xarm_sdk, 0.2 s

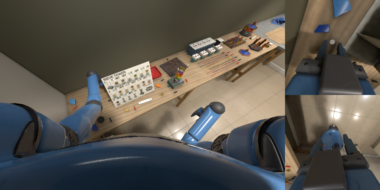R 316 -415 99, 0 0 -100, -65 -76 0, 69. L 624 385 46, 20 -18 -96, -66 -75 0, 35. Base. Camera 96 3 840, 48 2 -87, 5 -100 0
right.set_servo_cartesian([316.2, -415.4, 98.8, 179.9, 0.1, -40.2])
right.set_gripper_position(621)
left.set_servo_cartesian([624.1, 385.3, 46.1, 179.9, -15.7, -41.3])
left.set_gripper_position(316)
base.move(0.0, 0.0, 0.0)

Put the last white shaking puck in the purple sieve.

right.set_servo_cartesian([316.2, -415.6, 98.7, 179.9, 0.1, -40.2])
left.set_servo_cartesian([624.3, 384.8, 38.7, 179.9, -15.7, -41.3])
base.move(0.0, -0.1, 0.0)
